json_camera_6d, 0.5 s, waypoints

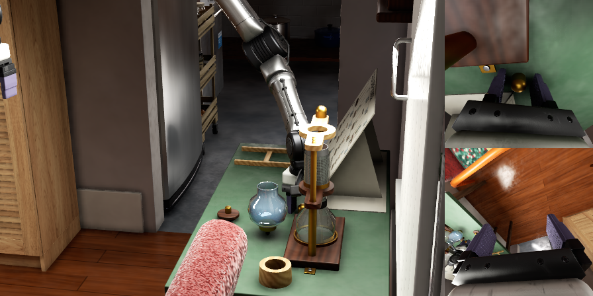R -519 -132 1664, 3 93 36, -90 -14 42, 94. L 204 154 1882, 3 93 36, -89 -14 43, 46. Base. Camera 845, -3 -93 -36
{"right": {"position": [-0.519, -0.132, 1.664], "rotation": [-0.445, 0.336, -0.830, -0.895, -0.139, 0.423], "gripper": 0.094}, "left": {"position": [0.204, 0.154, 1.882], "rotation": [-0.452, 0.334, -0.827, -0.892, -0.142, 0.430], "gripper": 0.046}, "base": [0.000, 0.000, 0.000]}

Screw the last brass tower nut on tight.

{"right": {"position": [-0.519, -0.132, 1.663], "rotation": [-0.445, 0.336, -0.830, -0.895, -0.137, 0.424], "gripper": 0.094}, "left": {"position": [0.205, 0.155, 1.882], "rotation": [-0.451, 0.334, -0.827, -0.892, -0.142, 0.429], "gripper": 0.013}, "base": [0.000, 0.001, 0.001]}
